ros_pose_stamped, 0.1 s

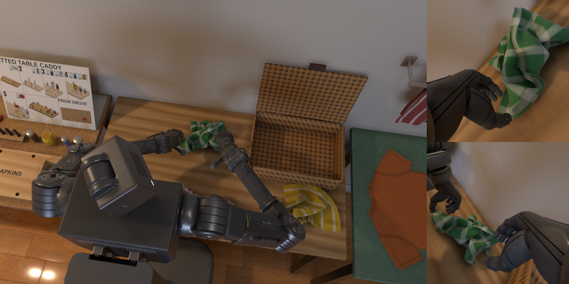R 464 -190 161, 23 11 -97, 88 40 26, 35, tips 13 15 105, 18 63 105, 3 64 105, -10 64 102, -23 66 92. L 508 -4 33, 1 0 -100, -99 16 -1, 33, tips 13 -17 104, 18 -62 105, 3 -62 106, -10 -63 102, -24 -65 92. Base. Camera -160 -248 1420, 45 6 -89, 14 -99 1
right_pose: {position: {x: 0.4639, y: -0.1895, z: 0.1614}, orientation: {x: 0.537, y: 0.834, z: 0.111, w: 0.069}}
right_gripper: {position: 0.0353}
right_thumb: {thumb_x: 0.0126, thumb_y: 0.0155, thumb_z: 0.1045}
right_index: {index_x: 0.0178, index_y: 0.0633, index_z: 0.1053}
right_middle: {middle_x: 0.0031, middle_y: 0.0635, middle_z: 0.1053}
right_ring: {ring_x: -0.0103, ring_y: 0.0640, ring_z: 0.1020}
right_little: {little_x: -0.0232, little_y: 0.0655, little_z: 0.0917}
left_pose: {position: {x: 0.5076, y: -0.0035, z: 0.0333}, orientation: {x: -0.648, y: 0.761, z: -0.003, w: 0.001}}
left_gripper: {position: 0.0326}
left_thumb: {thumb_x: 0.0128, thumb_y: -0.0170, thumb_z: 0.1044}
left_index: {index_x: 0.0175, index_y: -0.0621, index_z: 0.1051}
left_middle: {middle_x: 0.0031, middle_y: -0.0623, middle_z: 0.1056}
left_ring: {ring_x: -0.0101, ring_y: -0.0632, ring_z: 0.1025}
left_little: {little_x: -0.0235, little_y: -0.0648, little_z: 0.0919}
base: {forward: 0.0000, left: 0.0000, turn_left: 0.000}

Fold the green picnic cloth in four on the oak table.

right_pose: {position: {x: 0.4638, y: -0.1895, z: 0.1613}, orientation: {x: 0.537, y: 0.834, z: 0.111, w: 0.069}}
right_gripper: {position: 0.0352}
right_thumb: {thumb_x: 0.0125, thumb_y: 0.0156, thumb_z: 0.1045}
right_index: {index_x: 0.0178, index_y: 0.0632, index_z: 0.1052}
right_middle: {middle_x: 0.0035, middle_y: 0.0639, middle_z: 0.1046}
right_ring: {ring_x: -0.0103, ring_y: 0.0640, ring_z: 0.1019}
left_pose: {position: {x: 0.5093, y: -0.0054, z: 0.0162}, orientation: {x: -0.654, y: 0.756, z: 0.001, w: 0.000}}
left_gripper: {position: 0.0335}
left_thumb: {thumb_x: 0.0130, thumb_y: -0.0167, thumb_z: 0.1045}
left_index: {index_x: 0.0175, index_y: -0.0621, index_z: 0.1055}
left_ring: {ring_x: -0.0102, ring_y: -0.0630, ring_z: 0.1024}
left_little: {little_x: -0.0235, little_y: -0.0646, little_z: 0.0919}
